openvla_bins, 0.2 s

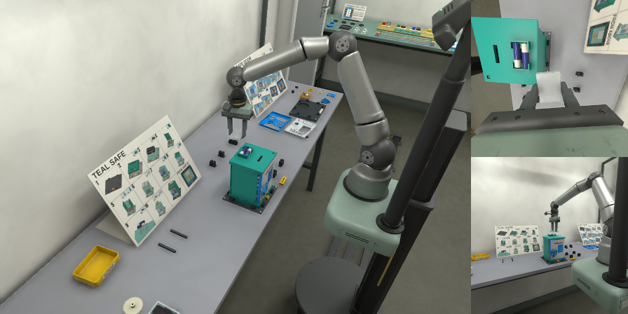R 7 -94 1369, 1 84 55, -94 -18 28, 44. Camera 989, 3 -79 -61

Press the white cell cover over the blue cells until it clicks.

140 136 96 126 140 134 79
